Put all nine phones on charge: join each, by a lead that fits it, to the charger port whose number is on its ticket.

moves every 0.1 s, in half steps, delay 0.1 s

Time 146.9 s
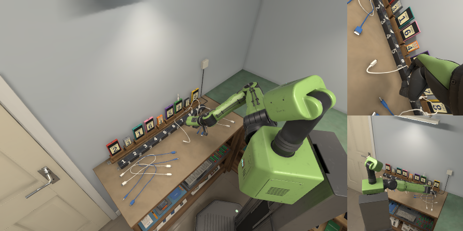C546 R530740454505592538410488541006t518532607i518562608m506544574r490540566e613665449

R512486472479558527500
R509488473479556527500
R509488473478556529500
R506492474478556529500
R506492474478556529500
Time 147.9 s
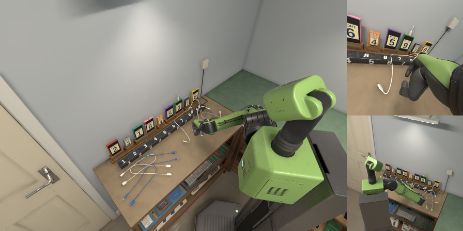C546 R533736440478597507491491599006t518532607i518562608m506544574r490540566e617690433

R501498470480556525500
R501498475483546520500
R501498482487532513500
R501500491494516506500
R499500497
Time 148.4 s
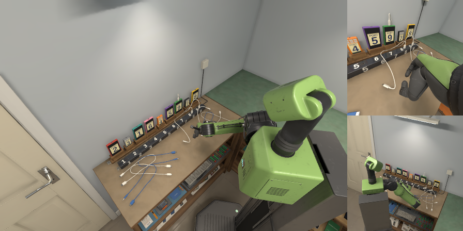C546 R533736433463593505531507595006t518532607i518562608m506544574r490540566e614702424

hold
hold
R500504500
R500518500e500518500
R501534498e500536500
R501546498e500548500
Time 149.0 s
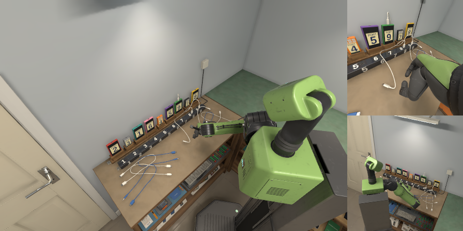C546 R533737433463593505531508595006t518532607i518562608m506544574r490540566e613704423

R498544499e500546500
R498534499e498538499
R498518499
hold
hold
